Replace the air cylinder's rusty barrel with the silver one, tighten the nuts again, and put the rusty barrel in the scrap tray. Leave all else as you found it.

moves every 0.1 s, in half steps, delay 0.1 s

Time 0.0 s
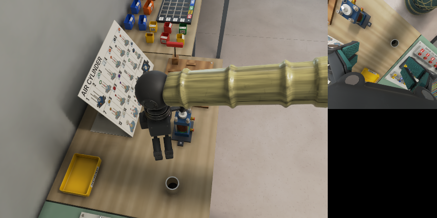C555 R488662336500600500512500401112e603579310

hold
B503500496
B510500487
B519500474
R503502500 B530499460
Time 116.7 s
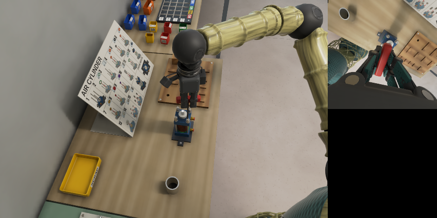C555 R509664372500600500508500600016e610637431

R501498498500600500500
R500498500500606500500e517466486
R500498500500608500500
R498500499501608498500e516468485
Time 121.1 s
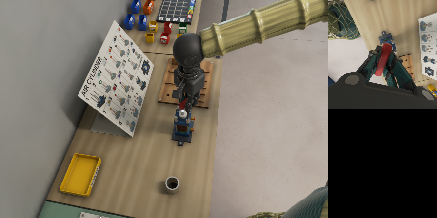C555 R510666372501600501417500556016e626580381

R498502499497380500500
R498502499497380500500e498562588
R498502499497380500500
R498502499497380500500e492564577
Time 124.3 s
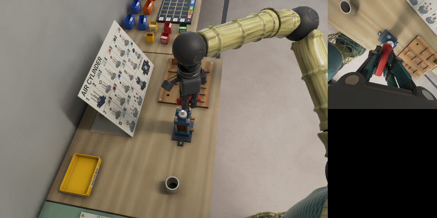C555 R509665372501600500485500599016e608641433

R500488497502564501500
R501494498500588500500e512474489
R500498500500602500500
R500500500500606500500e515472489
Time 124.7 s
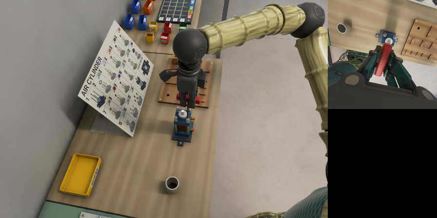C555 R509664372500600500544500590016e611635430

R501498498500606500500
R500498497500608500500
R501498498501608498500e514466483
R500498500501608498500
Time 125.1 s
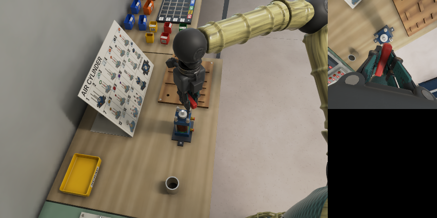C555 R510663372500600500595500531016e614628427

R498500499500606500500e514468483
R500498497500606500500
R501498498500610500500e518464479
R500498500500612500500
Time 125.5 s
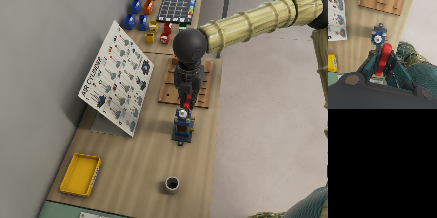C555 R510663372500600499588500453016e618620423

R500500500501612498500e516462475
R501498498501612498500
R498498499502612501500e516458469
R500498500502614501500
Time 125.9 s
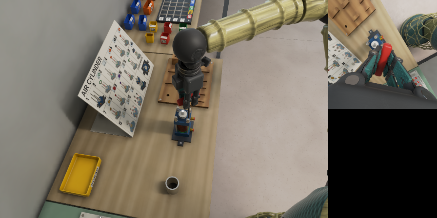C555 R510663372500600500524500403016e621611417

R500498500500612500500e516456463
R501498498500612500500
R501498498501614498500e512452455
R501498498501618498500
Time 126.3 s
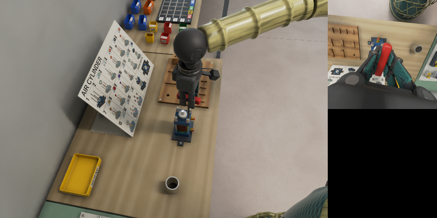C555 R510663372500600500443500418016e625601408

R498500499500618500500e511446444
R500498500500618500500e509446440
R501498498500618500500e509446431
R501498498500618500500e505444423
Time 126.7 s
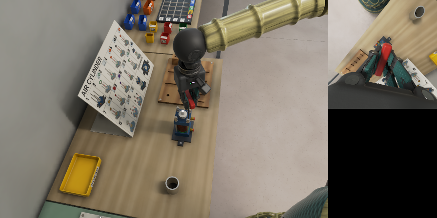C555 R510663372500600500400500491016e627589394

R500498497501618498500e502444418
R498498499501618498500
R500500500503618500500e494446403
R501498498502616501500
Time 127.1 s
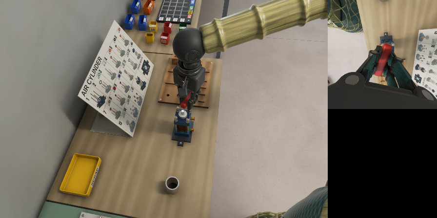C555 R510663372500600500430500572016e626577375

R500498500500600500500e489460409
R500498500500578500500e487474429
R500502500501550498500e491486458
R500504500501528498500
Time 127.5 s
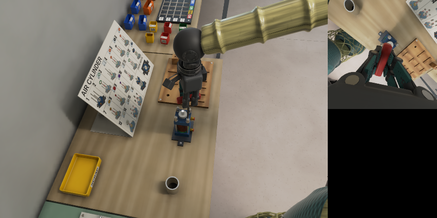C555 R510663372500600500483500598016e624571360

R500508500500512500500
R500510500e499502504
R500508500e499502507
R500508500e499502504
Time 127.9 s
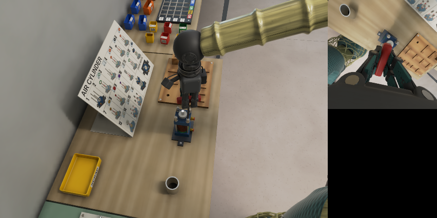C555 R510665372500600500488500599016e624571359

R500508497e497500503
R500508497e499500502
Re499500502
hold
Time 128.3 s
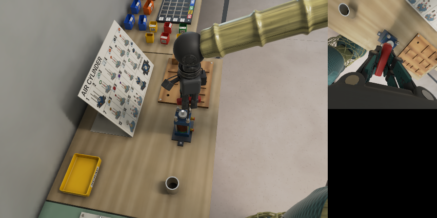C555 R510666372500600500488500599016e623571359

hold
R500502500500468500500
R500502500500434500500e514526567
R500502500497406500500
R500502503497390500500e514550610
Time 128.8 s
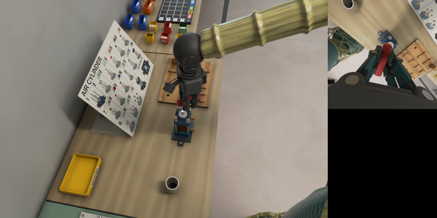C555 R510666372500600501457499590016e625575370

R500502500497382500500
R500502500497380500500e505560605
R498502499497380500500e501564598
R497502500497380500500e496566591
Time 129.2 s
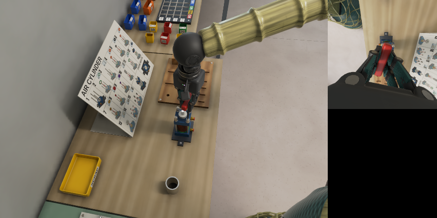C555 R510666372500600502403500526016e626587391

R498502499497382500500
R498502499497380500500e492562574
R498502499497382500500
R498502499497386500500e486558559
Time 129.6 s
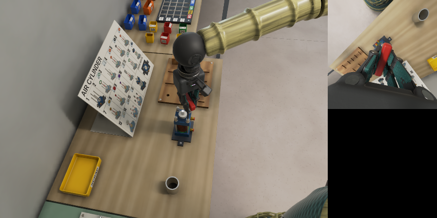C555 R509666372500600501419500442016e624599406

R500502497497386500500
R500502497498386499500e485554548
R500502497498386499500
R501502498498386499500e485550540
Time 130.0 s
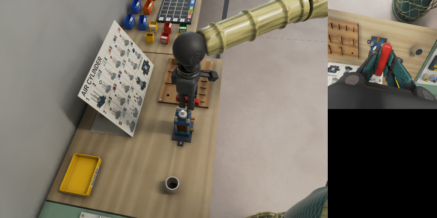C555 R509666372500600501490501400016e621610415

R501502498497388500500
R501502498498388499500e486546532
R501502498500388500500
R501502498500390500500e484542525
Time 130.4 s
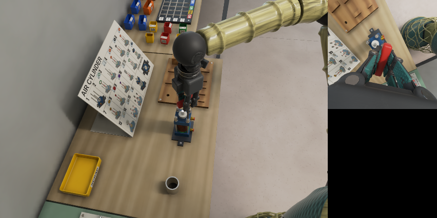C555 R509666372499600500567500426016e618619422

R501502498500392500500
R501502498500392500500e482538521
R500502500500392500500
R500502500500392500500e483536520
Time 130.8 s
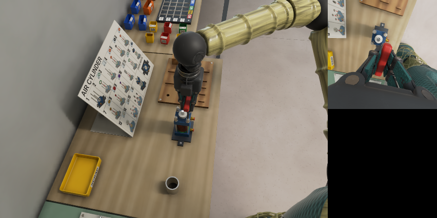C555 R509666371500600500600500498016e615627427

R500502500500392500500
R500502500502392501500e483536517
R500502500502392501500
R500502500500392500500e484534513
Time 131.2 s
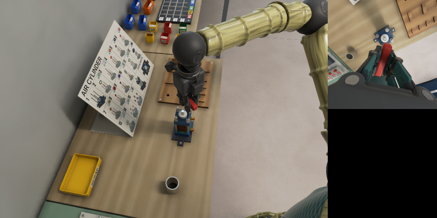C555 R510666371500600500571500571016e611634430

R500502500500392500500
R498502499500400500500e482532511
R498502499499410502500
R498502499499436502500
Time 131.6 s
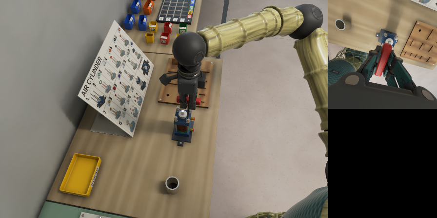C555 R510666371501600500502500600016e608640432

R498502499499472502500
hold
hold
R498492499499504502500
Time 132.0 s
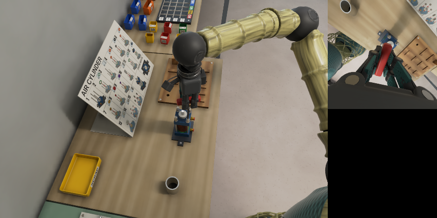C555 R510666372501600500481500598016e608641433

R498484499499512502500
R500482497502538501500
R500488497502566501500e506480492
R500494497500588500500e511476491
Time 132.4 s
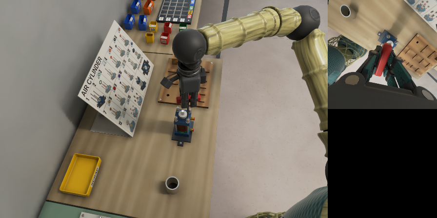C555 R509663371500600500501500600016e609638432

R500500500500600500500
R500498500500606500500e516468487
R501496498500606500500
R500500500500608500500e515470486
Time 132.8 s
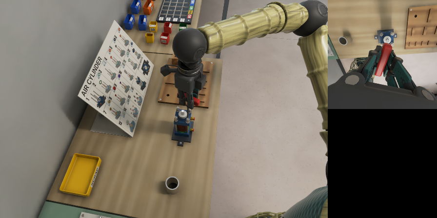C555 R510663372500600500568500573016e612631429

R500500500501608498500
R500498497500606500500e516466482
R500498497500606500500
R500498500500608500500e517466480
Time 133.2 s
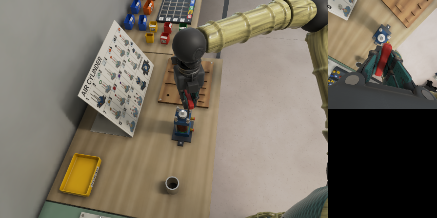C555 R509663371500600499600500502016e616624425

R500498500501612498500
R500500500501612498500e515462476
R501498498502612501500
R501498498502612501500e518460473
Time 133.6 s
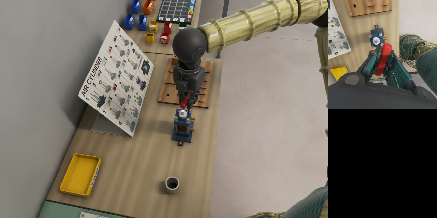C555 R509663372500600500569500428016e620616420

R501498498500612500500
R498498499500612500500e514458468
R498498499501612498500
R500498500500612500500e514454459
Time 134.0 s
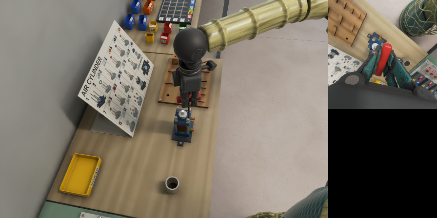C555 R510663372500600500493500400016e623606413

R501498498500614500500
R501500498500618500500e513450451
R498498499500618500500
R500498500501618498500e508446438
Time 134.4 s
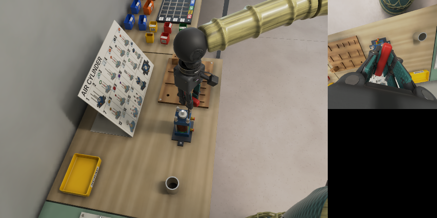C555 R510663372500600500419500441016e626595402

R501498498501618498500
R501500498500618500500e507444424
R498498499500618500500e504446419
R500498500501618498500e499446412
